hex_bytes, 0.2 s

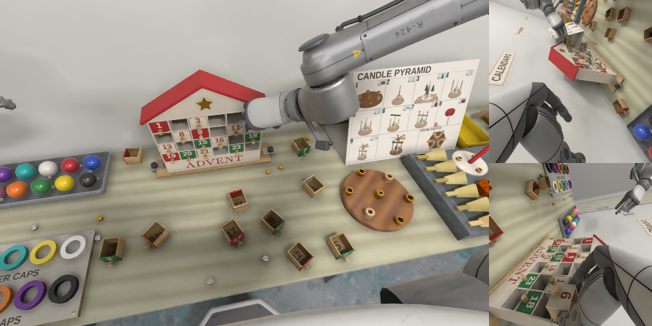R 31 429 457, -11 72 68, -99 1 -16, 25, tips 14 21 134, 16 77 135, 7 48 67, -11 47 60. L -515 317 373, -19 78 60, -95 1 -32, 34, tips 13 -16 134, 16 -86 135, 7 -47 80, -11 -43 71. Base. Camera 660, 0 80 60, 100 0 0

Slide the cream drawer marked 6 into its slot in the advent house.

7BD804859800800800E80800800800800800800800800800800800800801807802800800800A9C800800800800800800800800800800800800800800800
